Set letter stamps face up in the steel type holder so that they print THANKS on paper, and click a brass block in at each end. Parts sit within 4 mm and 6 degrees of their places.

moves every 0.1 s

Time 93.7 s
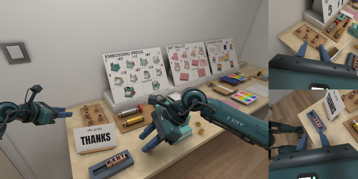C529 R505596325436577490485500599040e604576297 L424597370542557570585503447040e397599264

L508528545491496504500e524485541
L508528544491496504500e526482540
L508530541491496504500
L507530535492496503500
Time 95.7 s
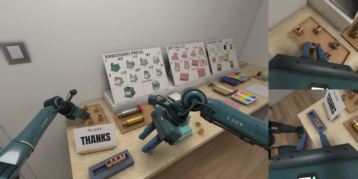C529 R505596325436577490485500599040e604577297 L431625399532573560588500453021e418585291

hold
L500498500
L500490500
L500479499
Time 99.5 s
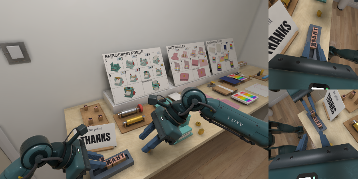C529 R505596325436577490485500599040e604576297 L470616323559573534549500413021e402611249

L501506500e501501498
L501505500e501501498
L501505500e501501498
L501506500e501501498
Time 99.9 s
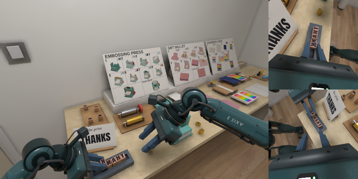C529 R505596325436577490485500599040e604576297 L471618323559573534549500413021e402611248

L501506500e501501498
L500505500e502501498
L500505500
L500506501
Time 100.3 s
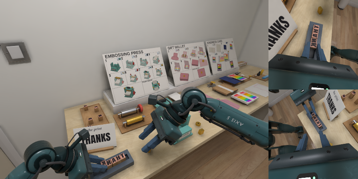C529 R505596325436577490485500599040e604576297 L471621323559573534549500413021e403612246

L501506500
L501505500
hold
L500502500
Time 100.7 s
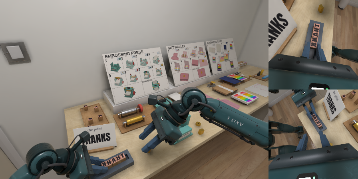C529 R505596325436577490485500599040e604576297 L471623324559573534549500413021e403613246

hold
L500500500
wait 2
L500501500
L500503500
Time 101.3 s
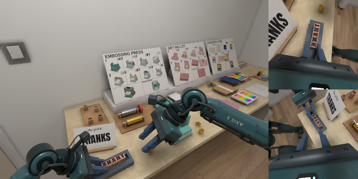C529 R505596325436577490485500599040e604576297 L471623324559573534549500413021e403613246

L500505500
L500500500
hold
hold
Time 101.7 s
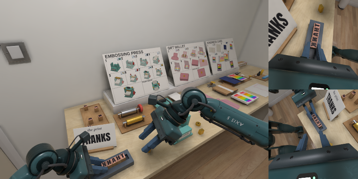C529 R505596325436577490485500599040e604576297 L471623324559573534549500413021e403612246

hold
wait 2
L500500500500500500515
L500500500500500500509
hold
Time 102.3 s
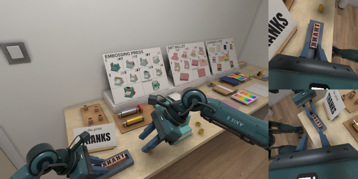C529 R505596325436577490485500599040e604576297 L471623324559573534549500413030e403612246

hold
L500499500
L499491500
L499480501499498501500
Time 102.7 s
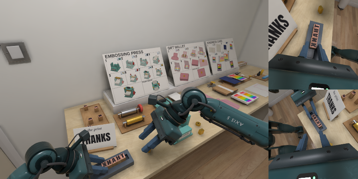C529 R505596325436577490485500599040e604576297 L471620324559573534550500413030e403612246

L498469503497492504500
L496462504496487507510
L494461507495485508500
L492464511494484508500
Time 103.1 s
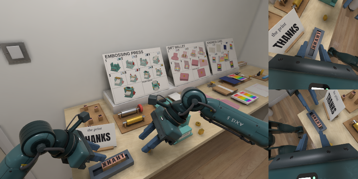C529 R505596325436577490485500599040e604576297 L469604326545581539566500424040e404608259

L490468517493483507500e506476542
L487474522493484507500e497467540
L483483527493484506500e491463534
L481493531492484506500e490464527
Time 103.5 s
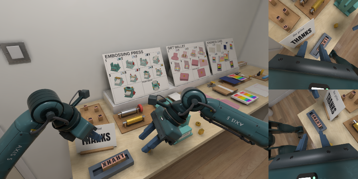C529 R505596325436577490485500599040e604576297 L462595336526588538582500443040e404595276

L481498534492484505500e493465523
L480500534492484505500e495466521
L480500533492484504500e498467519
L481500533492483504500e502467519
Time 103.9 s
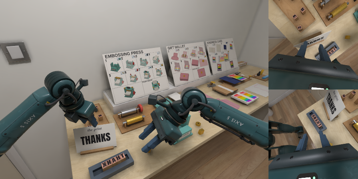C529 R505596325436577490485500599040e604577297 L454595351512594531594500466040e402580285

L481500533492483503500e510473519
L482501533492484503500
L483507532491484502500
L485515528491484501500
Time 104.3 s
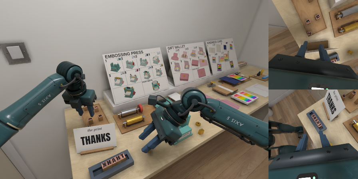C529 R505596325436577490485500599040e604577297 L446597365502598518600499490040e408570294

L488524521491484501500
L491531515491484501500
L495536509492485500500
L498537504493486499500
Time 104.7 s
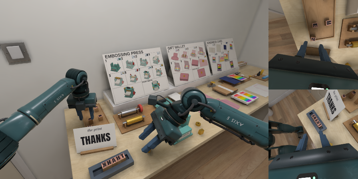C529 R505596325436577490485500599040e604577297 L442610371500600505599500514040e418568298

L499531501494489499500
L500522500497494500500
L500512500499498500500
hold
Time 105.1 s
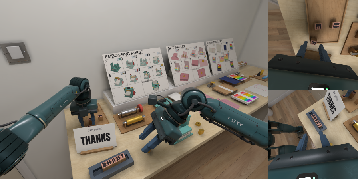C529 R505596325436577490485500599040e604577297 L442619371500600500597500523040e423570299

L501500500500500500500
hold
L500501500500500500488
L501506500
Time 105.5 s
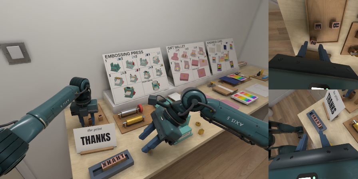C529 R505596325436577490485500599040e604577297 L442619371500600500597500523033e423570299

L502513499
L502517499
L500517500
L500511500
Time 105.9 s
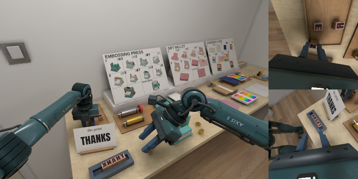C529 R505596325436577490485500599040e604577297 L443626371500600500597500523028e424572299

L500504500
L500501500
L500500500500499500484
L500500500
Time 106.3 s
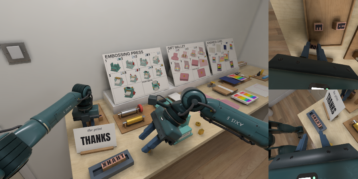C529 R505596325436577490485500599040e604577297 L443626371500600500597500524022e424573299

hold
hold
L500499500
L500490500
L500479499500501500500
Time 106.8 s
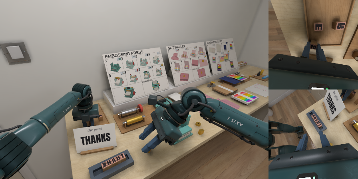C529 R505596325436577490485500599040e604577297 L443625371500600500597500524021e424572299

L501465498500506500500
L502456496500511500500
L504454492500515500500
L505459488499517500500
